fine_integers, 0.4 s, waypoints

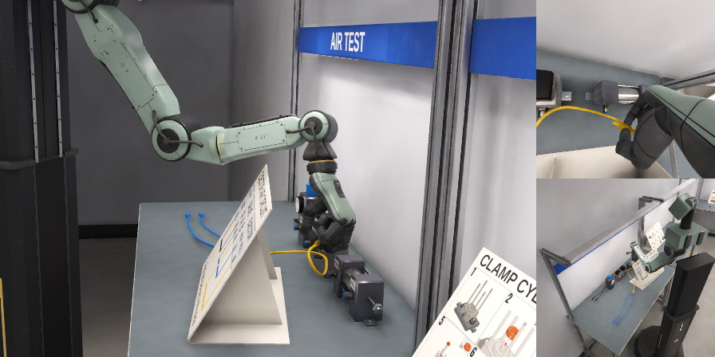R 666 -12 119, -42 -14 -89, 90 -18 -40, 0, tips 23 42 127, 25 67 130, 8 54 76, -14 52 68. Base. Camera 1084 -1322 565, -37 91 -21, 92 38 3
66617,-1178,11915,-21972,-18869,6286,0,2313,4219,12729,2472,6690,12973,798,5436,7580,-1352,5222,6763,0,0,0

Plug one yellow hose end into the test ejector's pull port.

68266,-5080,10608,-23884,-15205,5264,0,2607,6310,11569,2893,4722,11706,799,5439,7573,-1351,5230,6765,6,0,3
